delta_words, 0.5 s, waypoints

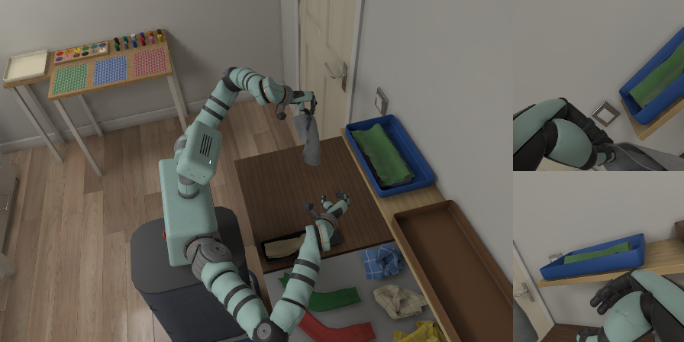R 139 1092 796, -18 42 89, 97 -6 23, 30, tips 13 18 105, 18 61 106, 3 61 106. L 97 980 1072, 31 94 12, -88 33 -34, 0, tips 13 -31 105, 18 -41 105, 7 -40 106. Base. Camera 2262, -7 76 64, 100 9 0

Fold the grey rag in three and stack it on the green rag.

R right 0 open 1t499500500i500499500m500499500 L up 50 near 60 tipaway 0t502475489i498516492m498509495 B500500500
